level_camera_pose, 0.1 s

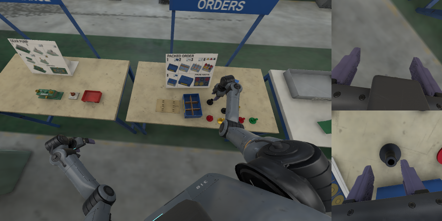R 411 823 448, 0 100 -1, 5 -1 -100, 50. L -547 790 47, 0 100 0, 86 0 51, 94. Base. Camera 925, 0 93 36, 100 0 0
R603706362500600499505499400050 L363697262500600500586500551094 B500500500

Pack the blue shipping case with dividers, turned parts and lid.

R602707362500600500505500400050
